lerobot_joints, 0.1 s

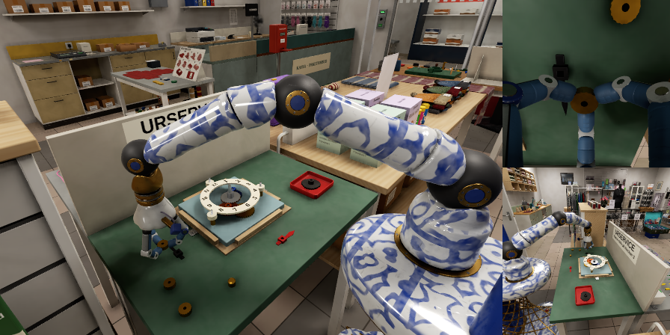R joints -32 61 16 57 -16 64 -15, 534 394 40, 0 1 -100, 47 88 1, 19, tips 0 -19 132, 14 8 132, -14 8 131. Torso joints 524. Base. Camera 11 580 549, 63 -60 -49, -70 -72 -2
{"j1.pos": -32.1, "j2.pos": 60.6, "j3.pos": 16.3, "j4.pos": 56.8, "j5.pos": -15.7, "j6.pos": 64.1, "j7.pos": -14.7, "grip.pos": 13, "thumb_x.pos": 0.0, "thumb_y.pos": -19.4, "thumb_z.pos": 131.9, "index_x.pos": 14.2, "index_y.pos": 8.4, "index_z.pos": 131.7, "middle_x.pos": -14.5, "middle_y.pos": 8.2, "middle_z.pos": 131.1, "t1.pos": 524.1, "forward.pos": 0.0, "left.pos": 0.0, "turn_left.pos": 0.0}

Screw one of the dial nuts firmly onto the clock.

{"j1.pos": -26.2, "j2.pos": 56.3, "j3.pos": 22.1, "j4.pos": 64.1, "j5.pos": -20.3, "j6.pos": 63.0, "j7.pos": -41.1, "grip.pos": 3, "thumb_x.pos": 0.0, "thumb_y.pos": -10.4, "thumb_z.pos": 126.9, "index_x.pos": 4.2, "index_y.pos": 1.7, "index_z.pos": 124.7, "middle_x.pos": -4.4, "middle_y.pos": 2.2, "middle_z.pos": 124.1, "t1.pos": 524.0, "forward.pos": -0.1, "left.pos": 0.0, "turn_left.pos": 0.0}
